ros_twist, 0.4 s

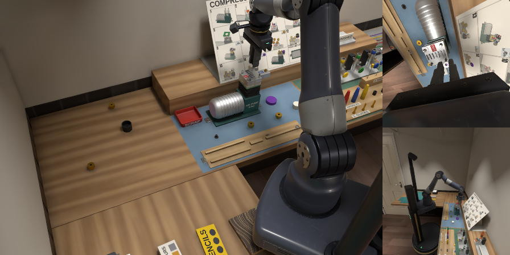R 380 -395 198, 0 0 -100, 77 -63 0, 15. Base. Camera 79 685 964, 32 -63 -71, -89 -46 1

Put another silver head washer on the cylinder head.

twist: {linear: {x: 0.001, y: 0.000, z: -0.012}, angular: {x: 0.00, y: 0.00, z: 0.00}}
gripper: {position: 0.000}
cmd_vel: {linear: {x: 0.000, y: 0.000}, angular: {z: 0.000}}
